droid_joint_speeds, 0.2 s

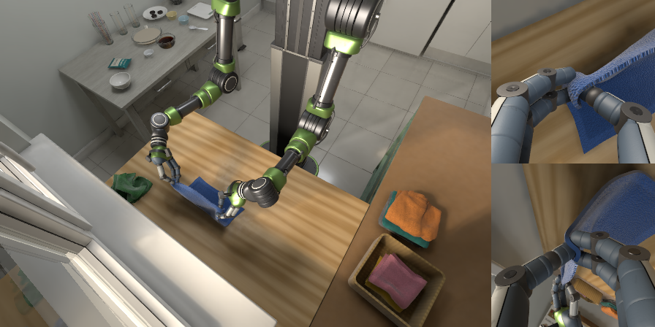R joints 11 5 90 69 -51 133, 623 -154 949, 34 59 -73, -82 -20 -54, 0, tips 0 -6 142, 12 6 144, -12 7 144. L joints 0 10 89 53 -90 44, 623 83 940, 58 -35 -73, -56 -83 -5, 0, tips 0 7 142, 12 -6 145, -12 -4 144. Torso joints 708. Base. Camera 820 407 1833, -40 -35 -85, -57 82 -7

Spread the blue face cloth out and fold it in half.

[-0.03, -0.13, 0.14, -0.11, 0.03, -0.02, 1.00, 0.000, 0.000, 0.000, 0.000, 0.000, 0.000, 0.000, 0.000, 0.000, 0.01, -0.10, 0.09, -0.06, -0.01, -0.14, 1.00, 0.000, 0.000, 0.000, 0.000, 0.000, 0.000, 0.000, 0.000, 0.000, 0.000, 0.000, 0.000, 0.00]
